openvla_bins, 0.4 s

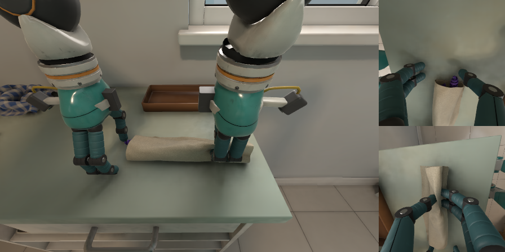R 58 44 269, 0 66 75, -2 75 -66, 4, tips 0 -18 146, 12 4 147, -12 4 147. L -151 49 289, 0 76 65, 1 -65 76, 65, tips 0 42 146, 12 -40 147, -12 -40 147. Base. Head 0 42. Camera 1049, 0 -74 -67

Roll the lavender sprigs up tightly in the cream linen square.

128 128 128 128 128 128 0 128 128 128 128 128 128 128 128 128 137 129 127 128 128 128 132 128 128 128 128 128 128 128 128 128 128 128 128 128 128
